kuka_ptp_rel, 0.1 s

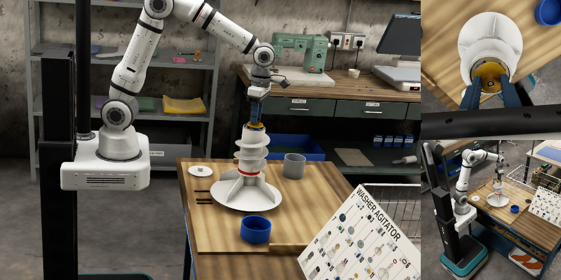R joints 13 13 104 0 63 -161, 519 -103 328, 0 0 -100, -52 -86 0, 29. Torso joints 513. Base. Camera 88 -1752 917, 16 91 -37, 99 -13 9

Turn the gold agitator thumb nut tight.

GRIP(20.3)
